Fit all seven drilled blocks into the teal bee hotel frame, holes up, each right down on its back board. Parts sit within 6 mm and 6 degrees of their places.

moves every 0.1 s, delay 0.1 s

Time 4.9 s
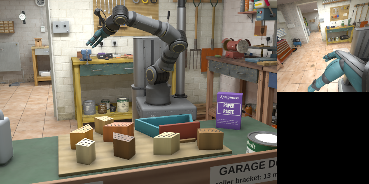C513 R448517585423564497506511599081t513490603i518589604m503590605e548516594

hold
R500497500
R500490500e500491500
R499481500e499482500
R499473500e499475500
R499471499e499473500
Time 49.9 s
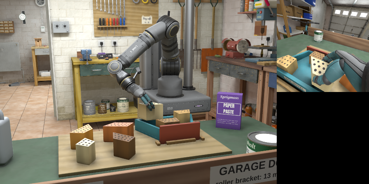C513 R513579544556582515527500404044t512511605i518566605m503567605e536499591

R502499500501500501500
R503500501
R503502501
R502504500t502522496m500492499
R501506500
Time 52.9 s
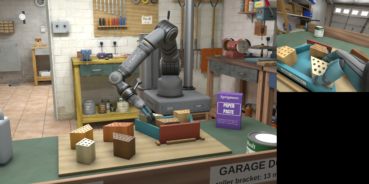C513 R514591545555582516527500404047t513509605i518568605m503568606e534505585

hold
Rt501511499i499493499m500496499
Rt501500500i500499500m500499500
Rt500499500i500501500m500501500
Rt500499500i500502500m500502500
Rt500498500i500502500m500502500
Rt500498500i500502500m500503500
Rt500492500i500507500m500507500
Rt500491500i500510500m500510500
hold
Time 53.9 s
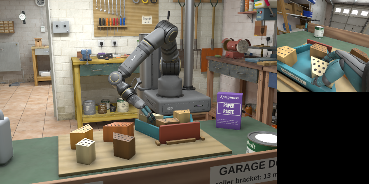C513 R514591545555582516527501404061t513503605i518576606m503576606e534505585

hold
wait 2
R500499500
hold
R500493500499500500500
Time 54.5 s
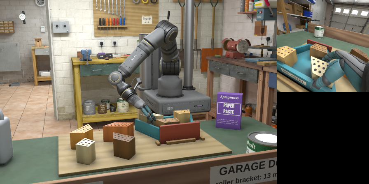C513 R514591545555582516527501404069t513499605i518580605m503580606e534504585

R500484500497500500500
R503476498493500499500
R508472494489500499500
R517474486485500499500
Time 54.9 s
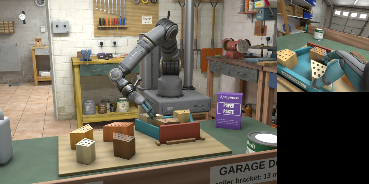C513 R514585544555583510527494404069t513499605i518580605m503580606e535501589

R527482477483500499500
R534489470481501498500
R538494467481501498500
R536499468482501498500
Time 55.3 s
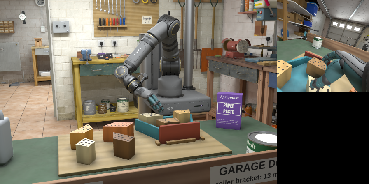C513 R524580535557582493526475407069t513499605i518580605m503580606e537498592

R532504472484501498500
R524512478488501499500
R515518486
R507520491
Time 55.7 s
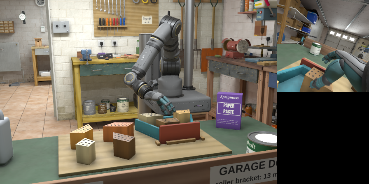C513 R533583527557580481525461411069t513499605i518580605m503580606e539500589

R503518493
R501512493
R500507493
R500503493
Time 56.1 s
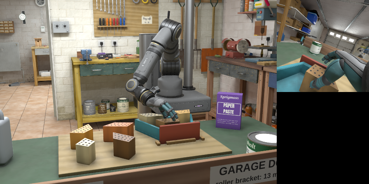C513 R534588524557579480525460412069t513499605i518580605m503580606e538503586

R500501494
R500500495
Rt499501500
hold
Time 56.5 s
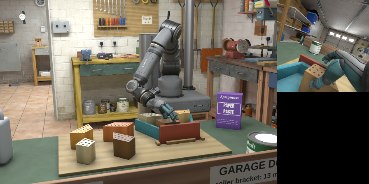C513 R534588523557580480525460412069t513498605i518580605m503580606e538504585

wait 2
R500500498
R499500496t499501500
hold
R499500496
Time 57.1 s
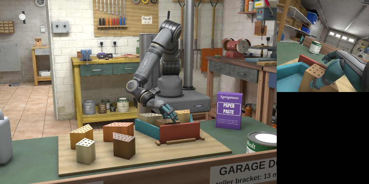C513 R534588522557579480525460412069t513498604i518580605m503580606e538504585

Rt498502500
R500499498t498503500
R500498501
R500496503
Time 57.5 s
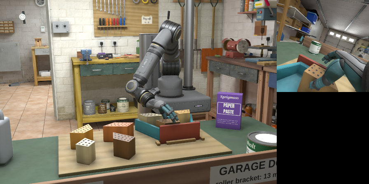C513 R534588522557580480525460412070t513497604i518580605m503580606e538504585

R499489503503500501500t498504501
R499481502506500502500
R499471501510500503500
R500467501512500503500t500502500
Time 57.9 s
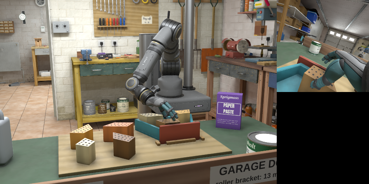C513 R533584523556581483525464410067t511500605i518580605m503580606e540500589

R500469500511500503500t501499500
R500474500509500502500
R500482500507500502500t501498500
R499487500
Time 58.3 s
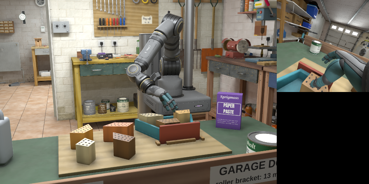C513 R533575523554584493526476407067t512500605i518580605m503580606e542495595

R500492500503500501500
R500494499
hold
R500498500501500500500
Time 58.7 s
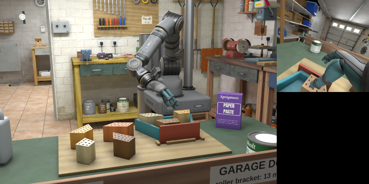C513 R533572523553585496526479406068t512499605i518580605m503580606e542494596

hold
R500500500
hold
hold
hold
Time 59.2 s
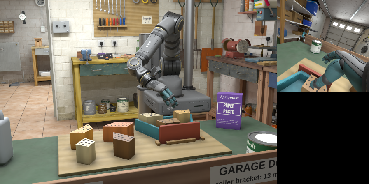C513 R533572523553585497526480406068t512499605i518580605m503580606e542494596

hold
B500495500
B499487500
R498500499 B498477500
B497468500
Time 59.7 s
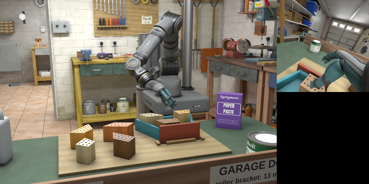C513 R529572522553585497526480406068t512499605i518580605m503580606e537494595

B496459500
B496452500
B495445501
B495440501
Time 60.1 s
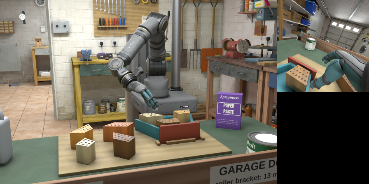C513 R509572519553585497526480406068t512499605i518580605m503580606e517494592

B494435500
B494433500
B494431500
B494431500
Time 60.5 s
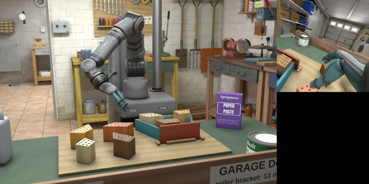C513 R480572514553585497526480406068t512499605i518580605m503580606e489494587

B494432500
B494434501
B495438501
B495443500
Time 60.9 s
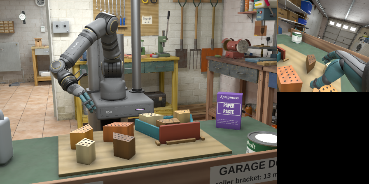C513 R452572509553585497527480406068t512499605i518580605m503580606e461494582

B496449500
B496456500
B497464500
B498473500
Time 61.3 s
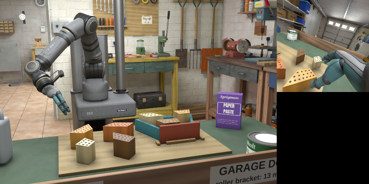C513 R432572506553585497527480406068t512499605i518580605m503580606e441494578

B499483500
B499492500
hold
hold
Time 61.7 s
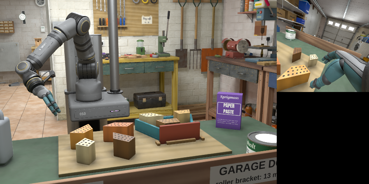C513 R428572505553585497527480406068t512499605i518580605m503580606e437494578

hold
hold
hold
R501500497
R503500491499502502500
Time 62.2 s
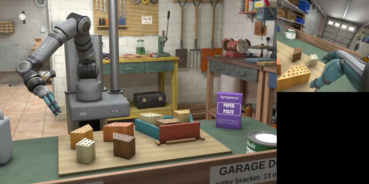C513 R428572505553585497527480406068t512499605i518580605m503580606e437494578

R508500480497505503500
R514499467495508505500
R521497456493512507500e508500501
R529495447492516508500e510499502
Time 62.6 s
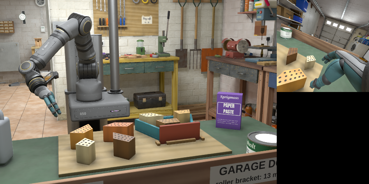C513 R432572496548587489521477405068t512499605i518580605m503580606e439495577

R536491443492520507500e512498503
R543488444493523506500e515499503
R550486450495525504500e517499503
R556486460498527502500e518499504
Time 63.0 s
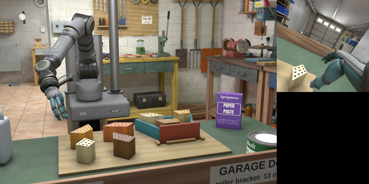C513 R444569477537589472500470405068t512499605i518580605m503580606e443495578

R561488473502528500500e519499505
R563492489507528499500
R564495504511526497500
R563499518514523497500
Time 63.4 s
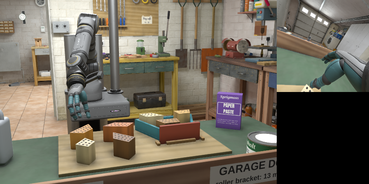C513 R464566470528590467471475408068t512499605i518580605m503580606e449494579

R559502528516520497500
R553504534516516498500
R544504535515512499500
R534504531513509499500
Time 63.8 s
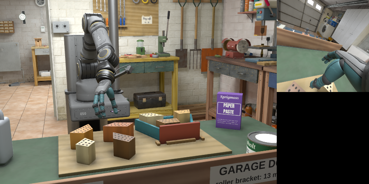C513 R482567480525594477452492413068t512499605i518580605m503580606e453494581

R523503523510506500500
R513502514
R505501506503501500500
hold
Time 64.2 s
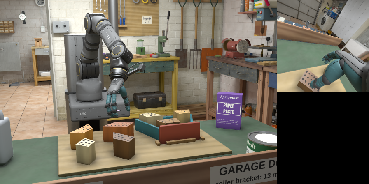C513 R488568486525596484447499415068t512499605i518580605m503580606e455494582

hold
hold
R499508499
R499517499
R499530500
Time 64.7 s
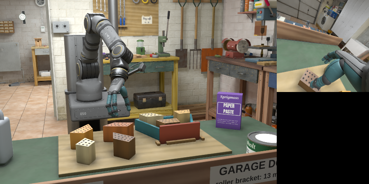C513 R488569486525596485447500415068t512499605i518580605m503580606e455495581

R499537500
R500536500
R499530500
R500522500
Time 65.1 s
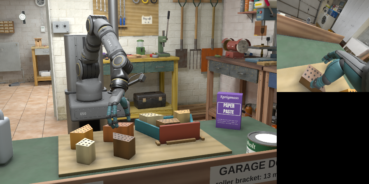C513 R488580486525596485448500415068t512499605i518580605m503580606e459498578

R499515500
R500509500
R499505500
R499503500
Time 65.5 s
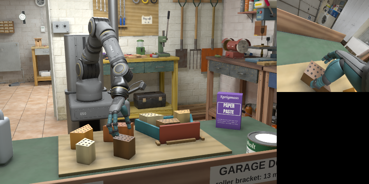C513 R488585486525596485448500415068t512499605i518580605m503580606e460499577

hold
hold
hold
R498505499t500501500i500497500m500498500
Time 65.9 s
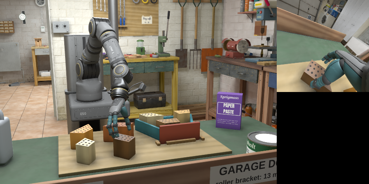C513 R488586486525596485448500415068t512499605i518580605m503580606e460499577

R497511499t500503500i500495500m500496500
R497516499i500495500m500496500
R498518500t500503500i500495500m500495500
R499515500t500503500i500495500m500495500
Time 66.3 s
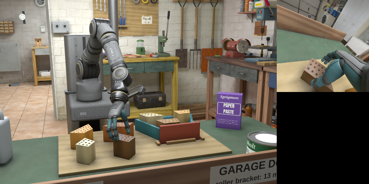C513 R487590486525596485447500415060t513502605i518574605m503576606e462501576

R500511500i500495500m500495500
Rt500503500i500495500m500495500
Rt500503500i500495500m500495500
Ri500495500m500495500
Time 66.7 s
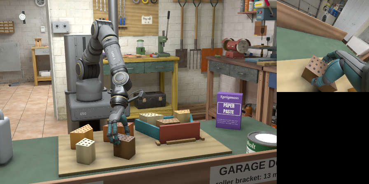C513 R487593486525596484447500415051t513505605i518569605m503569606e463502575

Rt500503500i500501500m500494500
Rt500503500i500502500m500494500
Rt500499500m500499500
Rt500506500i500493500m500498499
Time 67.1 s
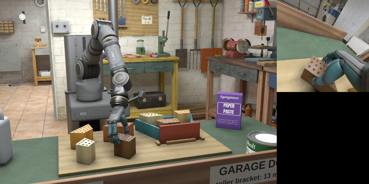C513 R487593486525596485448500415048t513506605i518569605m503565606e463502575

Rt501515498i499488498m500495498
Rt501521497i499485498m500493498
hold
R499498500t501522497i500486498m501491498
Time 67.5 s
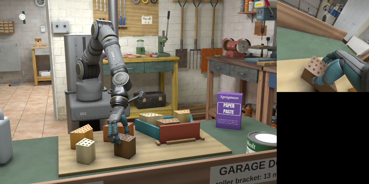C513 R487593486525596485448500415044t513509605i517565605m503565605e463502575

R499495500t501521497i500486497
R499487500
R499477500
R499462499
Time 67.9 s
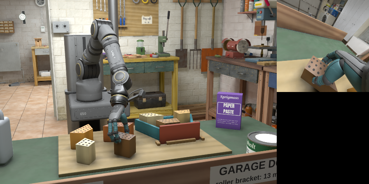C513 R487590486525596485447500415044t513508605i518564605m504564605e462501576

R500450501
R505444508501497500500
R512447519501493500500
R523462533501487500500
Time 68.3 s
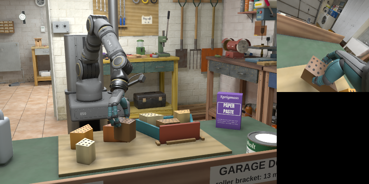C513 R489574488525596486450500414044t513508605i518564605m504564605e456494582

R531478545500483500500
R537491553500480500500
R538497556500479500500
R539499557500478500500
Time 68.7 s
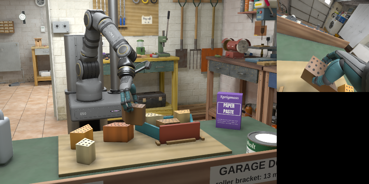C513 R500568504528596491468500405044t513508605i518564605m504564605e453489592

R539500557501478500500
R540499557501478500500
R539499557501479499500
R539499557500479499500
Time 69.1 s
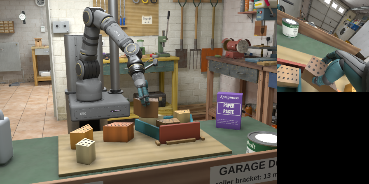C513 R514568523529596498493500400044t513508605i518564605m504564605e451486599

R539500556500479500500
R537499553500480500500
R534500549501481500500
R527502539501485500500
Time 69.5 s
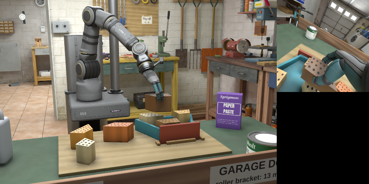C513 R526568541529596504515500401044t513508605i518564605m504564605e450485604

R520505529501489500500
R512508517500493500500
R506509509
R502507503
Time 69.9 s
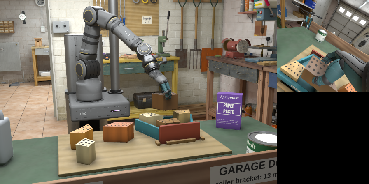C513 R532570549528596507525500403044t513508605i518564605m504564605e451485604

R500505501501499499500
hold
hold
R499500499500500500500
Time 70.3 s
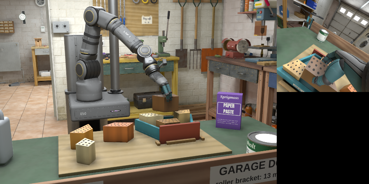C513 R532572549529595508526500404044t513508605i518564605m504564605e452486603

hold
hold
hold
R499500499
R499501498
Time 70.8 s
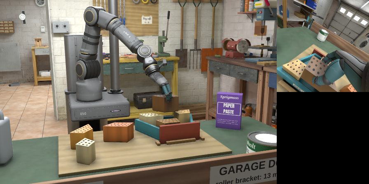C513 R532572549528596508526500403044t513508605i518564605m504564605e452486603

R499503498
R499505498
R499506499
R499507500
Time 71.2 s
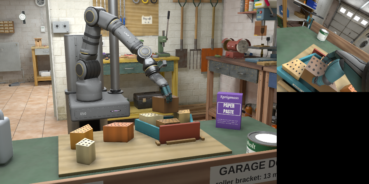C513 R532574549528596508526500403044t513508605i518564605m504564605e453486603

R499507500
R499507500
R499507499
R499507499
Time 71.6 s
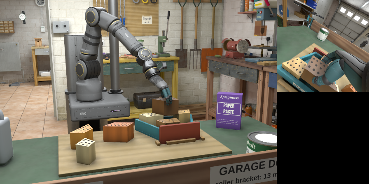C513 R532576549528596508526500404044t513508605i518564605m504564605e454486602

R499507499
R499507500
R499506500
R499507500
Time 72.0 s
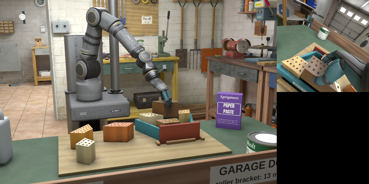C513 R532579549528596508526500403044t513508605i518564605m504564605e455487601

R499507499
R499507499
R499507499
R499507500
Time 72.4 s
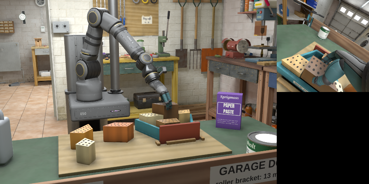C513 R532581549528596508526500403044t513508605i518564605m504564605e457487601

R499507500
R499506499
R500507499
R500507499
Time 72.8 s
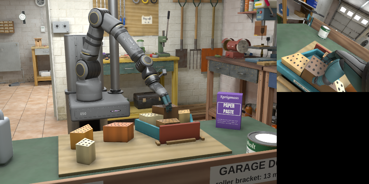C513 R532584549528596508526500404044t513508605i518564605m504564605e458488600

R500507500
R499506500
R499507500
R499507499
